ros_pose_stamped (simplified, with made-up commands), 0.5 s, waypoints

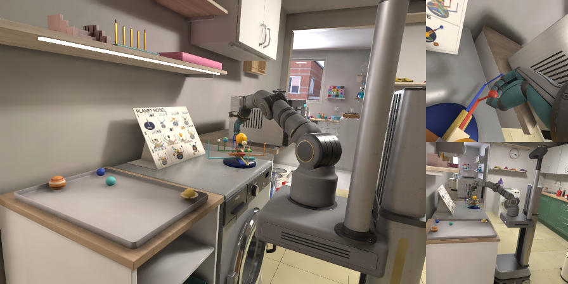R 518 -462 126, 1 1 -100, 59 -81 0, 13, tips 12 25 104, 17 52 105, 3 49 105. Base. Camera -18 820 348, 46 -87 -18, -88 -48 5
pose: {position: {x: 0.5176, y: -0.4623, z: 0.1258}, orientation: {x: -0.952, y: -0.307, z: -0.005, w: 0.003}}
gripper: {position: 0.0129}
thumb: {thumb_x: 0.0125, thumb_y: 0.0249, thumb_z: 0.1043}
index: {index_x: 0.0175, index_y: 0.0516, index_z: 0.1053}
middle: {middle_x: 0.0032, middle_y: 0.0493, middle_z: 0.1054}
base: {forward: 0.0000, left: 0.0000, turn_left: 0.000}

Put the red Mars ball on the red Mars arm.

pose: {position: {x: 0.5179, y: -0.4623, z: 0.1250}, orientation: {x: -0.952, y: -0.307, z: -0.005, w: 0.003}}
gripper: {position: 0.0177}
thumb: {thumb_x: 0.0129, thumb_y: 0.0221, thumb_z: 0.1045}
index: {index_x: 0.0177, index_y: 0.0544, index_z: 0.1056}
middle: {middle_x: 0.0032, middle_y: 0.0514, middle_z: 0.1055}
base: {forward: 0.0000, left: 0.0001, turn_left: 0.000}
